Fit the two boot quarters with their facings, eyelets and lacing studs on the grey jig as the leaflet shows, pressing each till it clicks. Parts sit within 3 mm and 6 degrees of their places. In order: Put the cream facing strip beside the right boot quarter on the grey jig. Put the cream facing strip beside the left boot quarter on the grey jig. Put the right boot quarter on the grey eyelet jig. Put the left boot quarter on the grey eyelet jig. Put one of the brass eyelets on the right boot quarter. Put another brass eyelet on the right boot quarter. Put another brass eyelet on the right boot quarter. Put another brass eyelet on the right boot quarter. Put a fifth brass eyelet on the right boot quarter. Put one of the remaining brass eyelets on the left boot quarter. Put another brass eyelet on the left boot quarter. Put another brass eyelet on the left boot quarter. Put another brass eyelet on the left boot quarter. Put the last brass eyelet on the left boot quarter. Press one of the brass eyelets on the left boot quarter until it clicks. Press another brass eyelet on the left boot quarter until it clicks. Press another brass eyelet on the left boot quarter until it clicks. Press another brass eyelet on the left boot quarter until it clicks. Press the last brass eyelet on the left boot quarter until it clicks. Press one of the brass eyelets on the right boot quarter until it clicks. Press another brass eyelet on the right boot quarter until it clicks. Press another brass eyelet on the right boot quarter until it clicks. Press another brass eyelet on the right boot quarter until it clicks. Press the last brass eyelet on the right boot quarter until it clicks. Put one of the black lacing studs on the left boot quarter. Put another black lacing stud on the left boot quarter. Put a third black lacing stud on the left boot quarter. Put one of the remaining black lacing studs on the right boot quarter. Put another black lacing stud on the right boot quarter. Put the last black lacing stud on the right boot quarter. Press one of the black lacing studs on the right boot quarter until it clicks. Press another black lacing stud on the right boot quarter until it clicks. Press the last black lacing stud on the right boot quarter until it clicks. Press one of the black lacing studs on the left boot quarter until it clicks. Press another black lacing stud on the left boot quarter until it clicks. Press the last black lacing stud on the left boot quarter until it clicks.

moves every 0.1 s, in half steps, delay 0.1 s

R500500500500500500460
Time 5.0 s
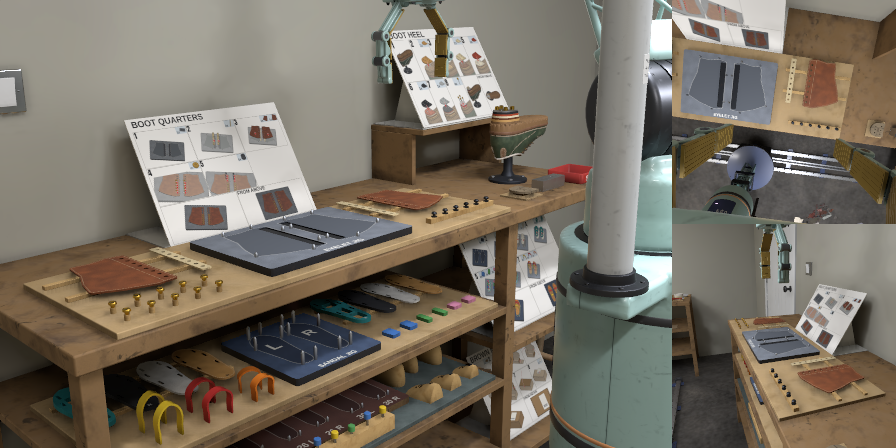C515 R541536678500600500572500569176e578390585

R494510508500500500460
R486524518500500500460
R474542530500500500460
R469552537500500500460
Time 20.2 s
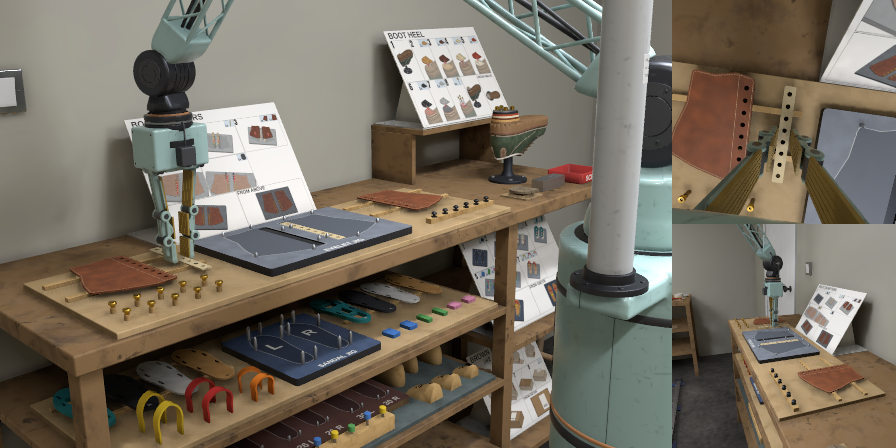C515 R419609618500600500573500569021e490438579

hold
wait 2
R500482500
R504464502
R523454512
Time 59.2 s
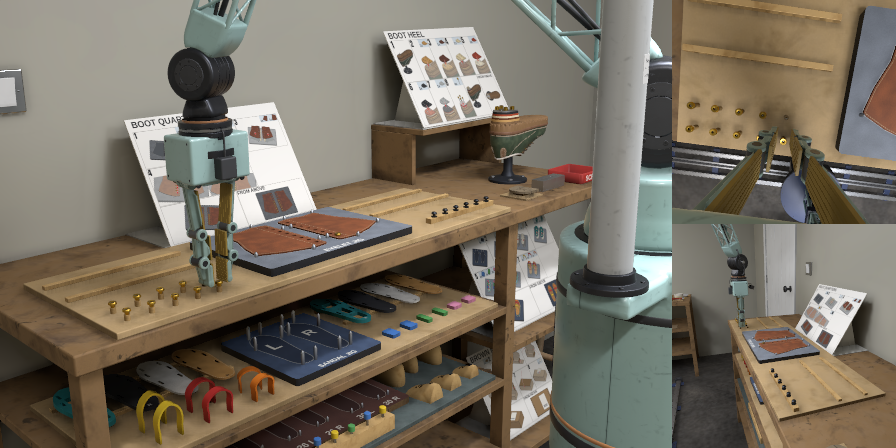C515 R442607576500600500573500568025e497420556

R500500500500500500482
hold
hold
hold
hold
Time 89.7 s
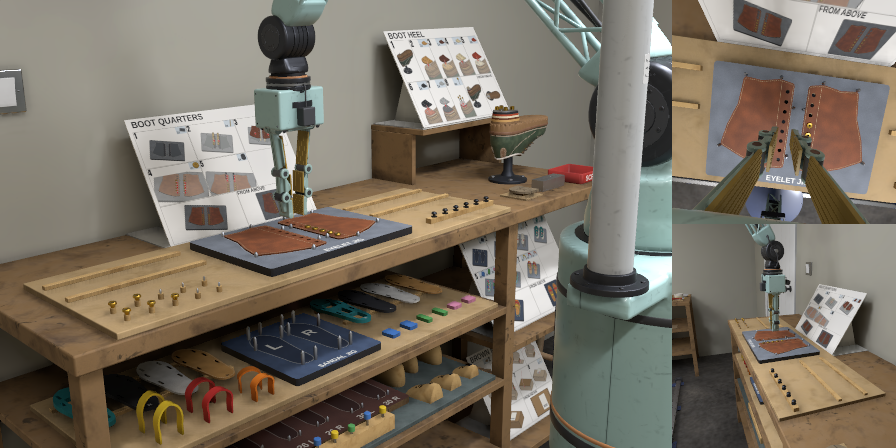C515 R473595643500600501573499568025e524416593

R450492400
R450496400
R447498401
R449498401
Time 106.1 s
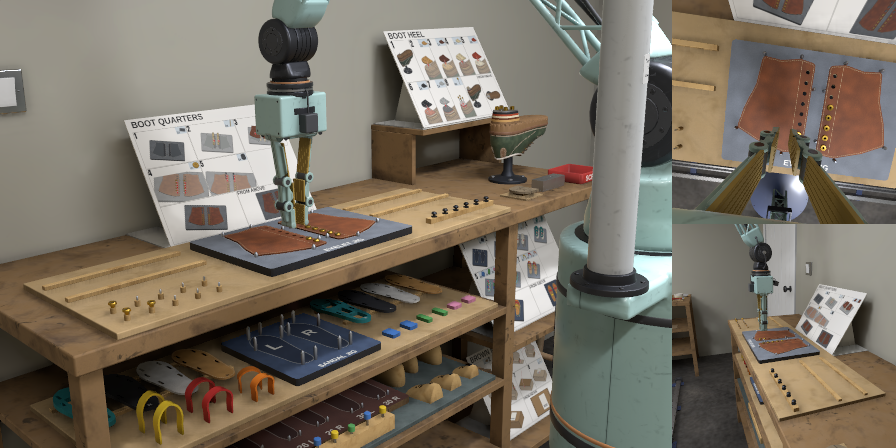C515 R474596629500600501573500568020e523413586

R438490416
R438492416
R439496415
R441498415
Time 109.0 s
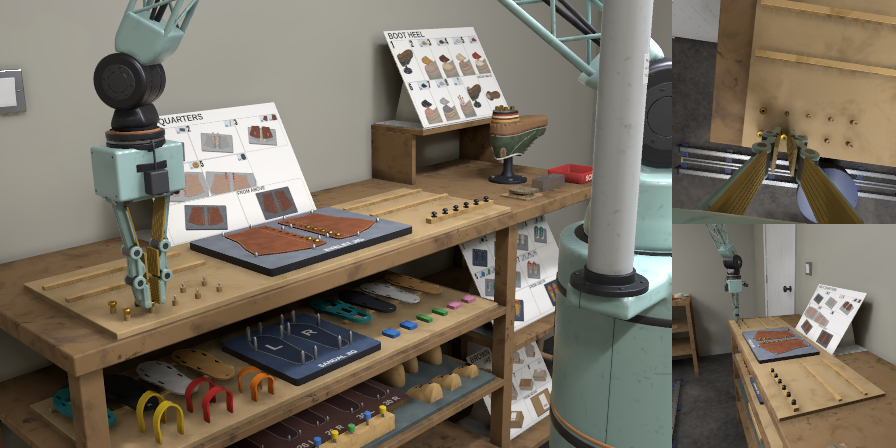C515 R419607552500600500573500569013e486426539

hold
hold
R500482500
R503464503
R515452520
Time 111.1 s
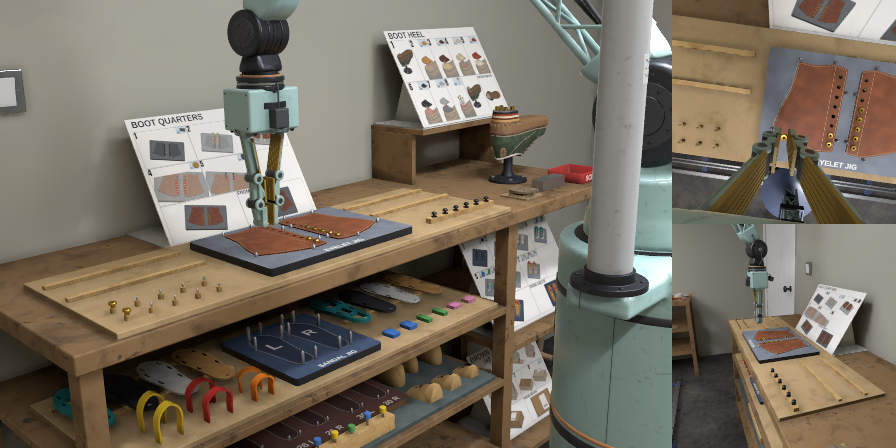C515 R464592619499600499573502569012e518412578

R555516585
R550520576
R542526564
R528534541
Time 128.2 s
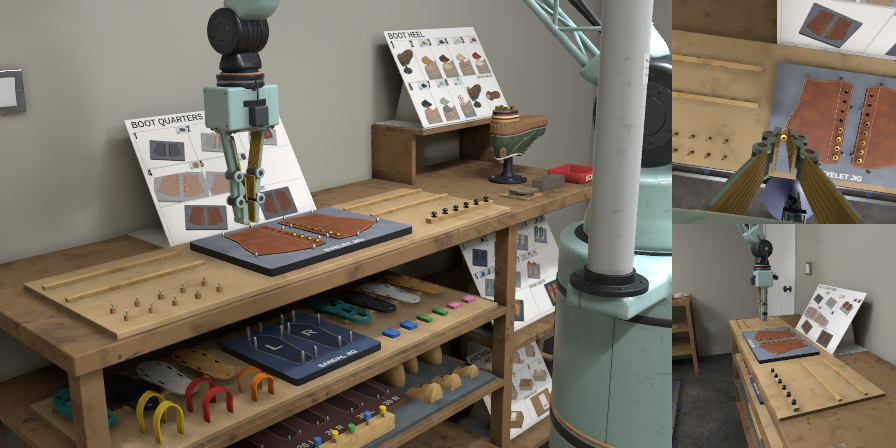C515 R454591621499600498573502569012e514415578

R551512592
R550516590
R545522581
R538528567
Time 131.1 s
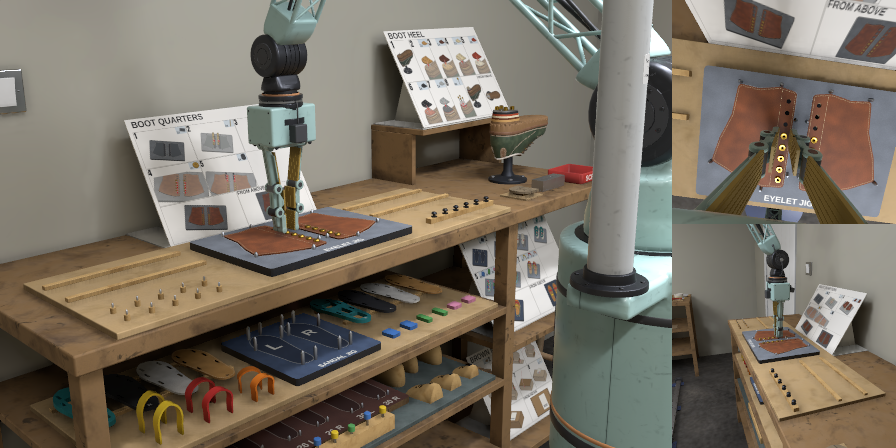C515 R470604649500600500573500569020e520424600

hold
hold
R500500500500500500480
hold
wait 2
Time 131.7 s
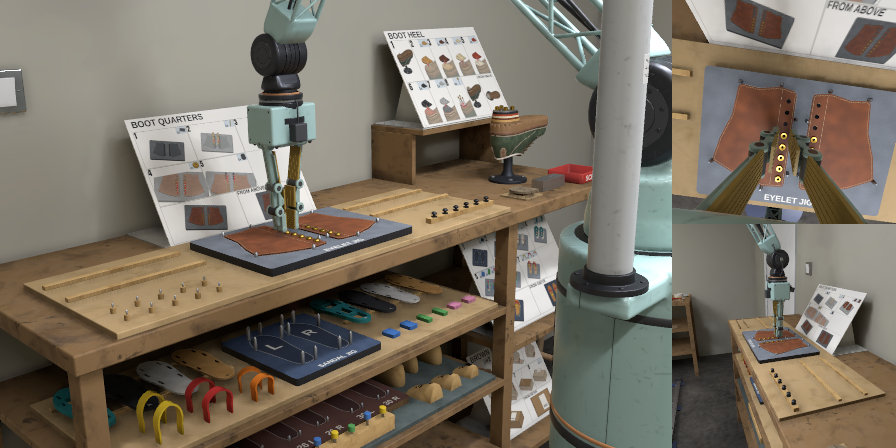C515 R470603649500600500573500569019e520424599

hold
hold
hold
R500502500
R498506499
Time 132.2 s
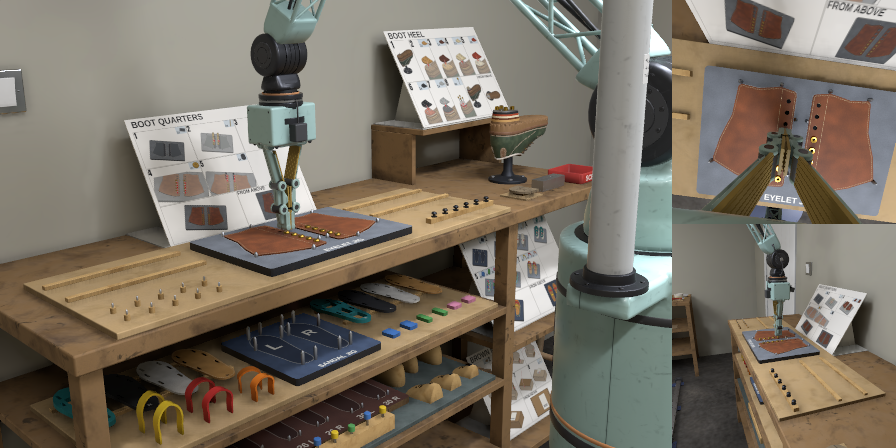C515 R470603649500600500573500569000e520424599

R499510497
R501514498
R502522501
R500532500
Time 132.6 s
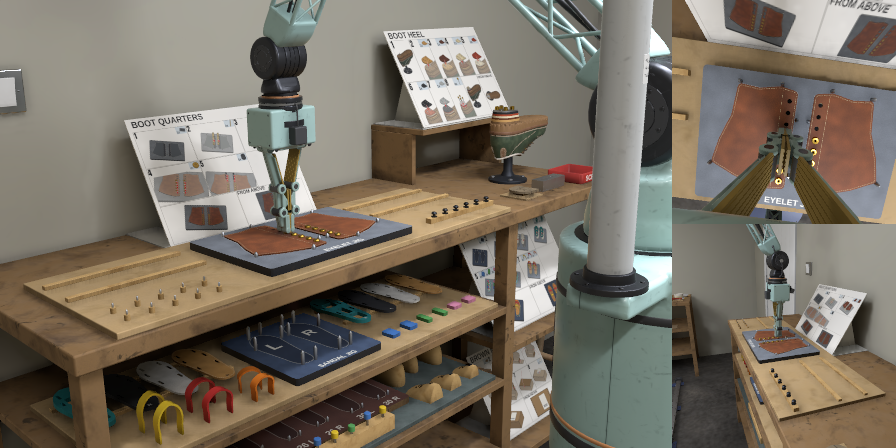C515 R470605648500600500573500569000e519425600

R500534500
hold
hold
R500508500
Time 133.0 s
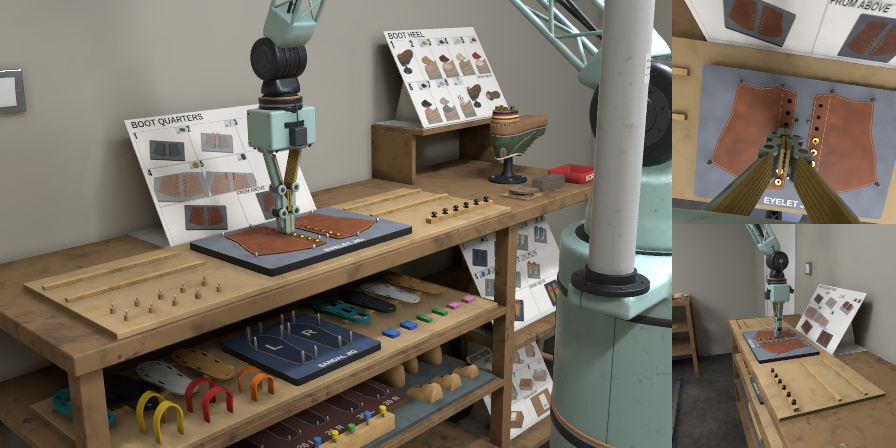C515 R470605648500600500573500569000e519425600

R503490497
R516488483
R527496473
R520508478
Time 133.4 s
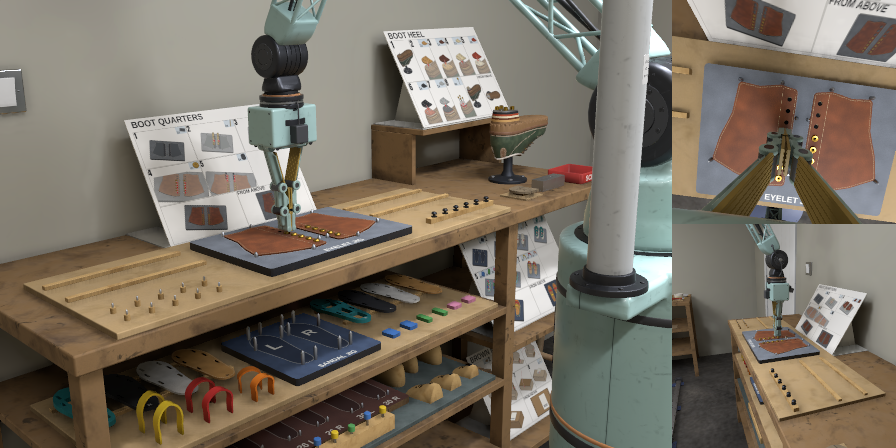C515 R471604647500600500573500569000e520423599

R508514492
R500522500
R499530502
R500532500
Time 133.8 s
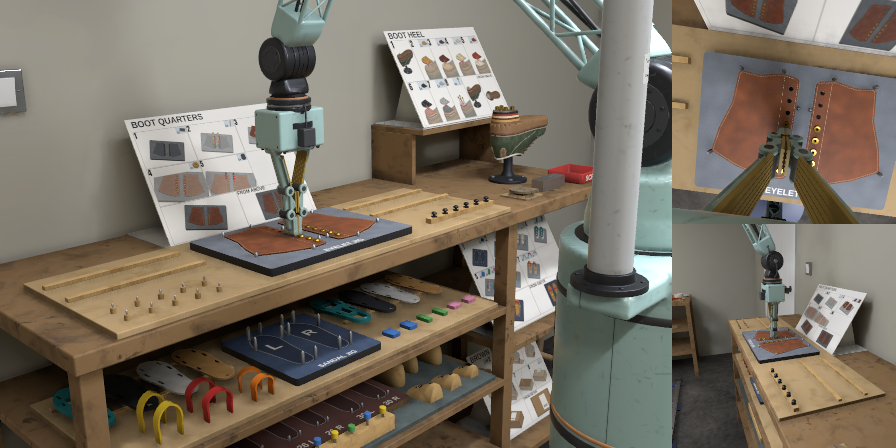C515 R474605644500600500573500569000e521423598

hold
hold
R500508500
R503490499
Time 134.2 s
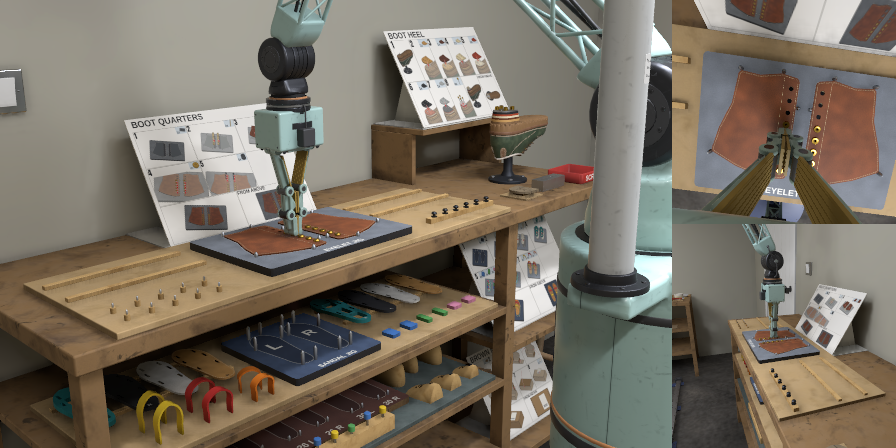C515 R474605644500600500573500569000e520423598

R515488485
R525496472
R519508478
R508514492
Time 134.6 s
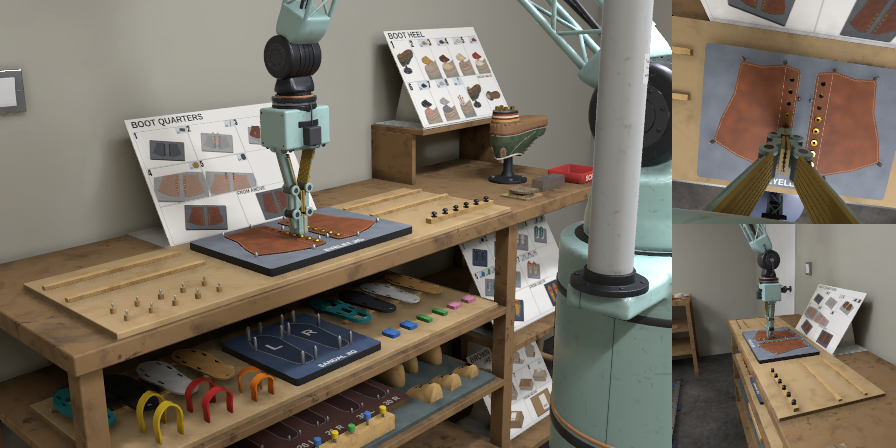C515 R477605641500600500573500569000e522420597

R502522501
R500530500
R500532500
hold
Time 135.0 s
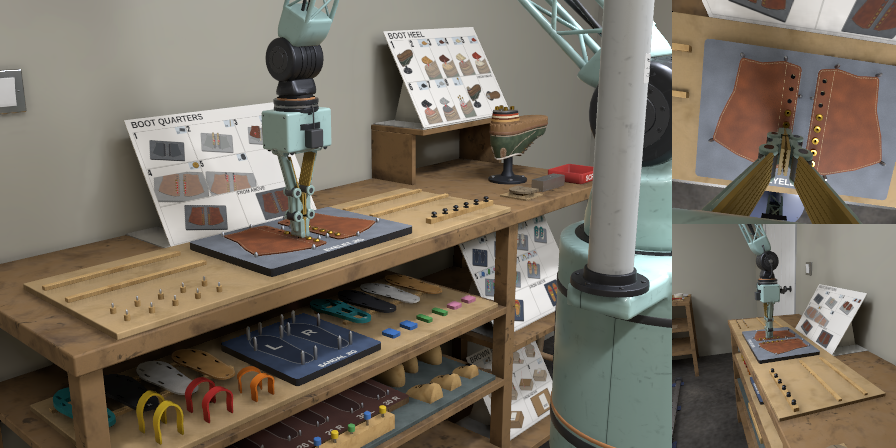C515 R477605640500600500573500569000e522420597

hold
R500508500
R503490497
R515488485
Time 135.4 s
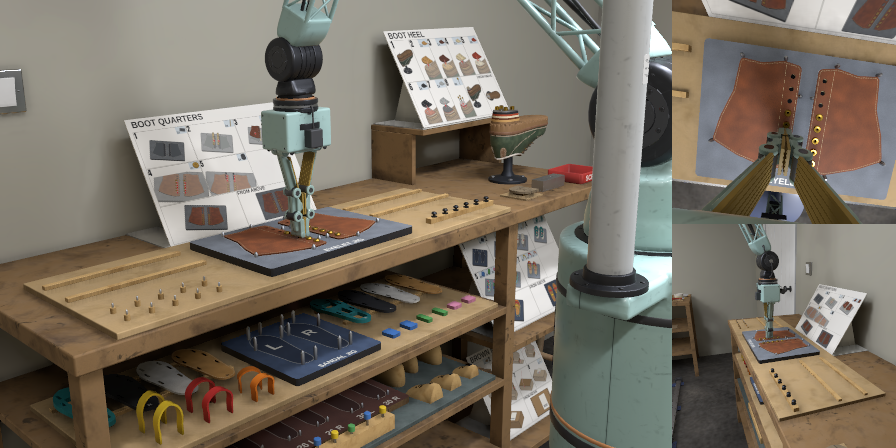C515 R478605640500600500573500569000e522420597

R527494473
R520508480
R508516492
R500524500
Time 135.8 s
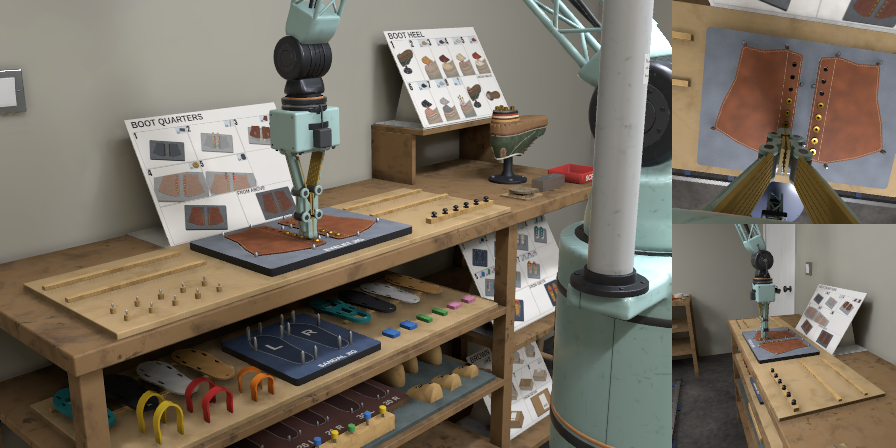C515 R482605636499600500573500569000e524418595

R500530500
R500532500
hold
hold
R500508500
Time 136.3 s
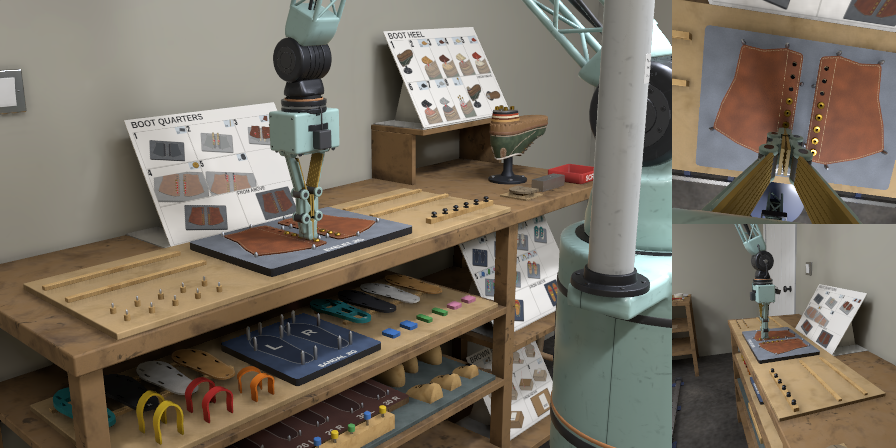C515 R482605636500600500573500569000e523418595

R502490496
R516488483
R527496473
R520508480
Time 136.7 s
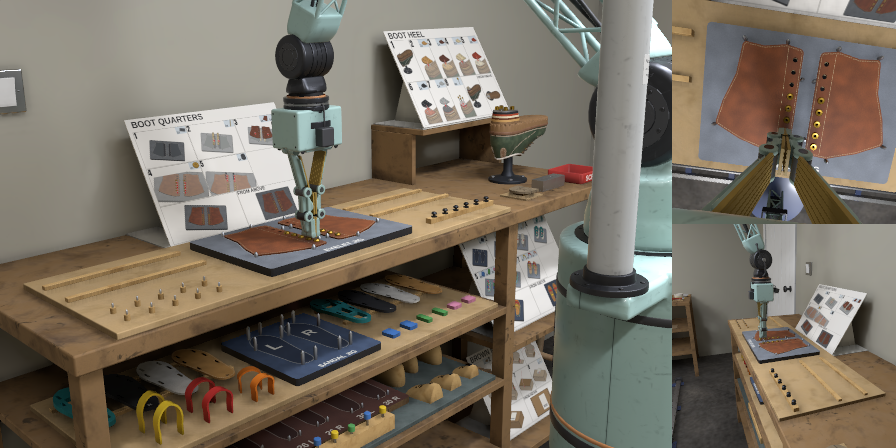C515 R484604634500600500573500569000e525417594

R506514492
R500522500
R500530500
R500532500
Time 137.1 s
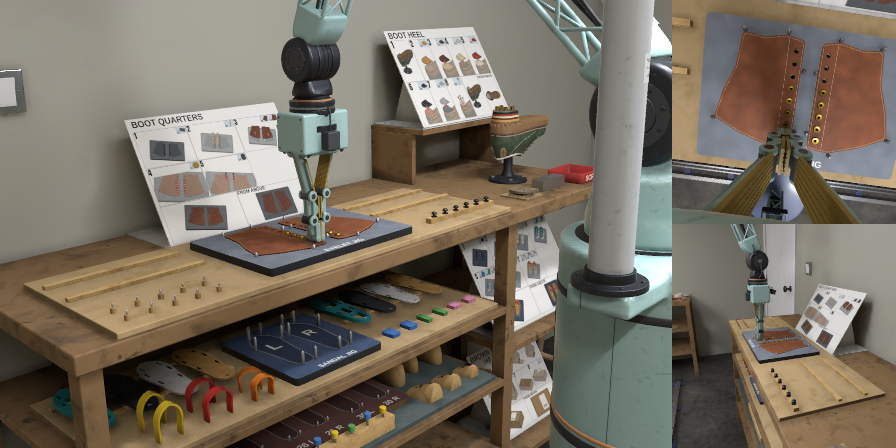C515 R486605632500600501573500569000e525416594

hold
hold
R500508500
R503488503
R522486520
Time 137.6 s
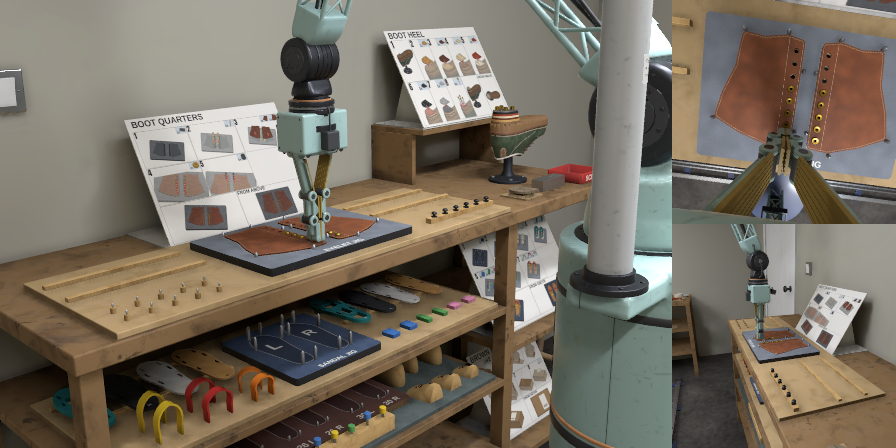C515 R486605632500600500573500569000e525416593

R542492538
R551504548
R548504545
R529508528
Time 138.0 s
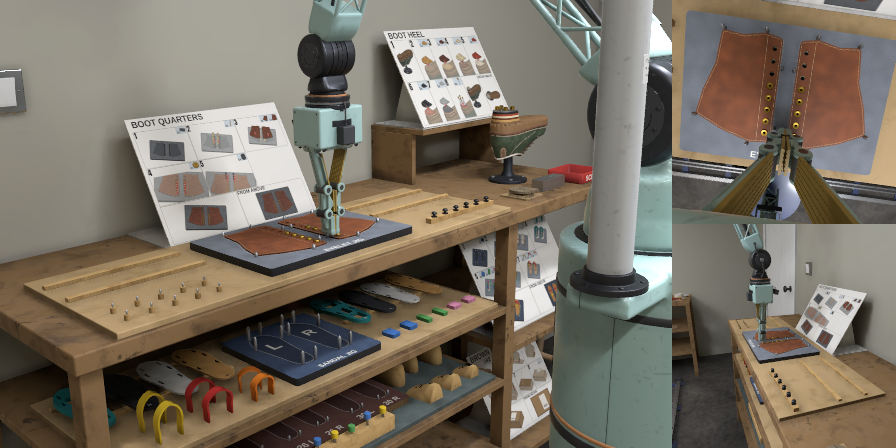C515 R494604640499600500573501569000e531415598

R509514508
R500522500
R498530499
R498532499
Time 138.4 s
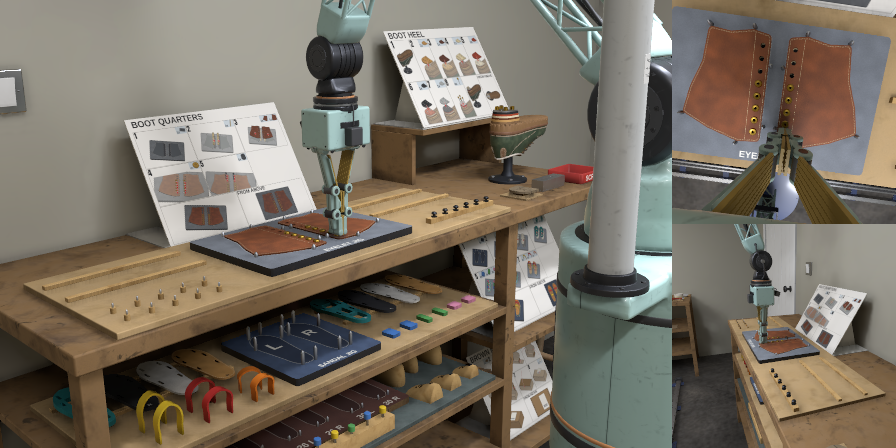C515 R497605642499600500573500569000e533416601

hold
hold
R500508500
R497490503
R485488515
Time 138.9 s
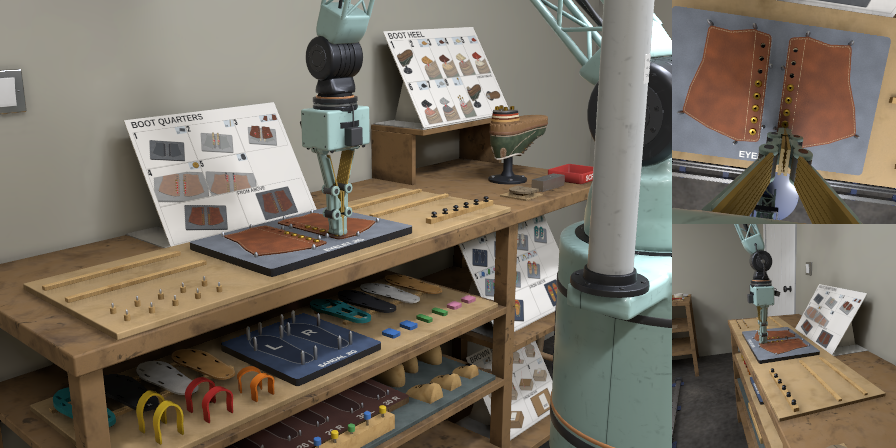C515 R497605642500600500573500569000e533416601

R473496527
R480510522
R492514509
R500520500
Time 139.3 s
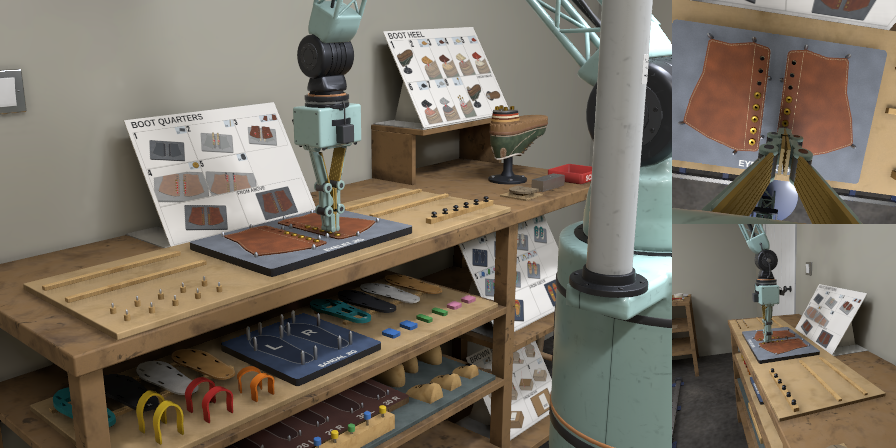C515 R493605646500600499573500569000e531418602

R500530500
R500532500
hold
hold
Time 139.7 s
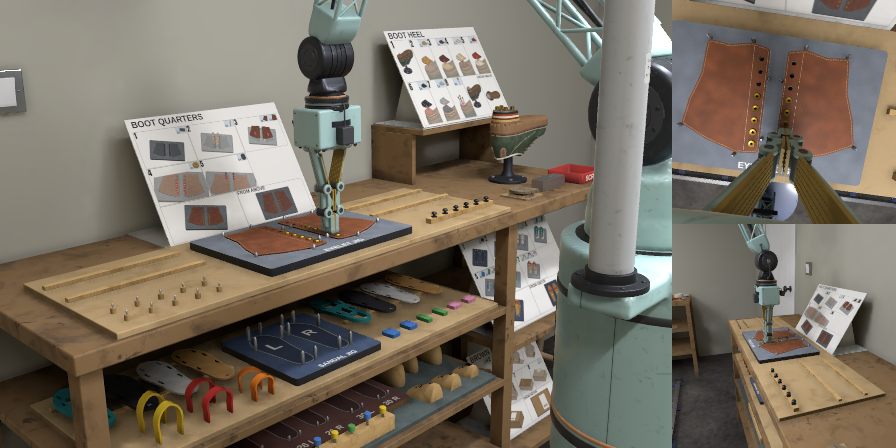C515 R493605646500600500573500569000e531418602

R500508500
R497490501
R485488515
R475496528
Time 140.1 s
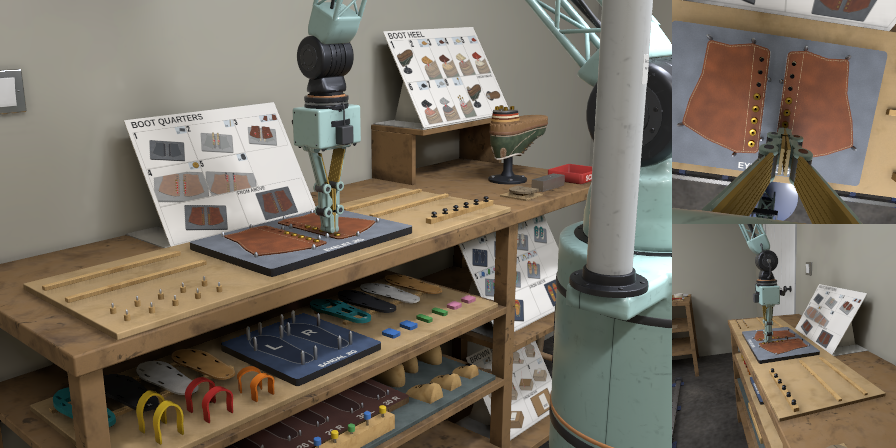C515 R493605647500600500573500569000e531418602

R479510523
R492516508
R500520500
R501530498
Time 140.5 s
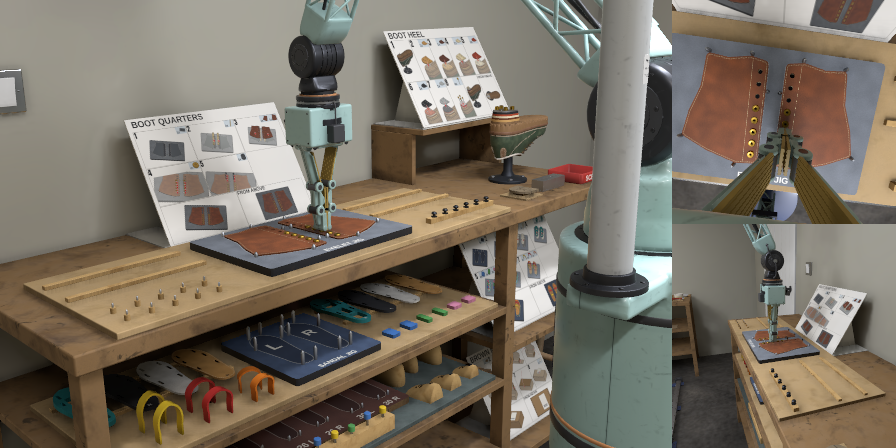C515 R489605651500600499573500569000e529421604

R500532500
hold
hold
R500508500
